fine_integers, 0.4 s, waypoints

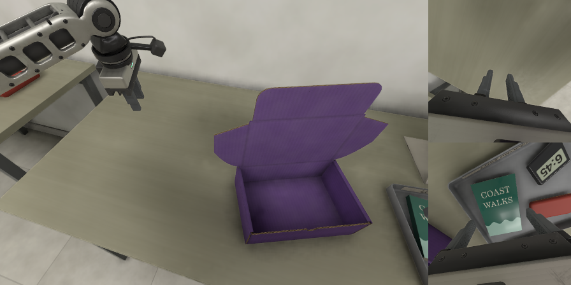R 263 -542 75, 0 -1 -100, -38 -93 1, 110. L 523 195 201, 17 0 -99, -99 0 -17, 30. Base. Head 0 50. Camera 117 0 516, 65 0 -76, 0 -100 0
26347,-54165,7480,30707,-6027,60,11000,52322,19481,20108,-21289,21339,-1815,2962,0,0,0,10,8688

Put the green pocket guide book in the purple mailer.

26173,-54083,3123,29995,-5871,-278,11000,52328,19481,20100,-21292,21338,-1812,2962,-13,2,0,13,8685
